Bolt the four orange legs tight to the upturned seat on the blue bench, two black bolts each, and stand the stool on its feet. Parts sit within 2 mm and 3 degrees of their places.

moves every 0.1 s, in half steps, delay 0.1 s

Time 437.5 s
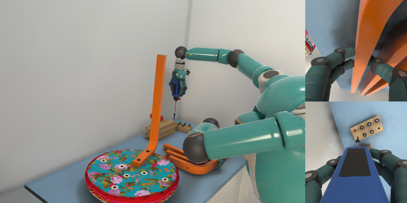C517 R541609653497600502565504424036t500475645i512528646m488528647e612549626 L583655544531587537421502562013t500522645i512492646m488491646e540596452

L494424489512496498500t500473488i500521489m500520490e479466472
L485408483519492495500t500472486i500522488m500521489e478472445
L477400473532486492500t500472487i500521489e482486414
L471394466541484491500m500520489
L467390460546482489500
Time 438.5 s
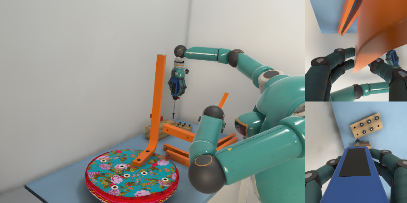C517 R538606650497600503568504427036t500475645i512528646m488528647e611549625 L569604530522542588407480532013t500522645i512492646m488492646e539593409

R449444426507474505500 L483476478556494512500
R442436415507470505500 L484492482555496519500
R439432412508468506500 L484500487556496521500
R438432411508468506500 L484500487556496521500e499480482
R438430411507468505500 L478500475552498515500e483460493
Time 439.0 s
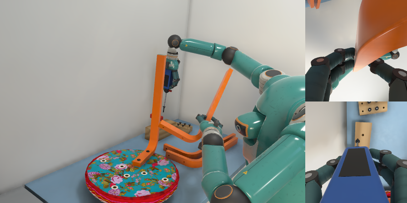C517 R523590628491599508585512448036t500475645i512528646m488528647e603546622 L563599525513495599411456510013t500522645i512492646m488492646e551603393

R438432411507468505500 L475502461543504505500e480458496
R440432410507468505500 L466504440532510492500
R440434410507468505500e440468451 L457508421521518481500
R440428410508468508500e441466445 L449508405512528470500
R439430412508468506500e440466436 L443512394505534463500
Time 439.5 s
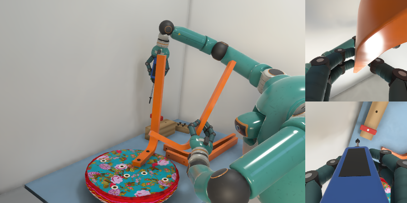C517 R505572604483598511595519477036t500475645i512528646m488528647e586540612 L553600510519464591409460503013t500522645i512492646m488492646e548591389

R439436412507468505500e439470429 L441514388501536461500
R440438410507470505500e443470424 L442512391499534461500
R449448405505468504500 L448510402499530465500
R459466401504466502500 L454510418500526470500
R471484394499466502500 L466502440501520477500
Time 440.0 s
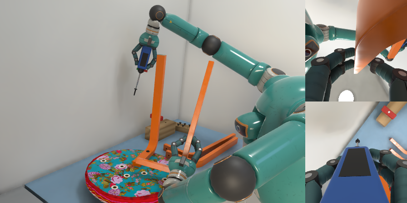C517 R489557579476597510597523508036t500475645i512528646m488528647e570531592 L539605481532455583406492532013t500522645i512492646m488492646e547580384

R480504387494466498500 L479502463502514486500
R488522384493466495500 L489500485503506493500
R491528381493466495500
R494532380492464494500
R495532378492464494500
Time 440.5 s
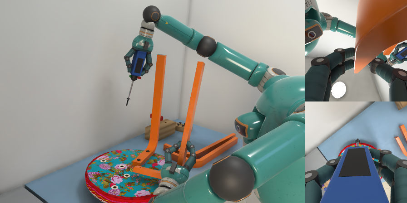C517 R484560548477597498590522538036t500475645i512528646m488528647e561532577 L534605474535452580408500540013t500522645i512492646m488492646e547580385

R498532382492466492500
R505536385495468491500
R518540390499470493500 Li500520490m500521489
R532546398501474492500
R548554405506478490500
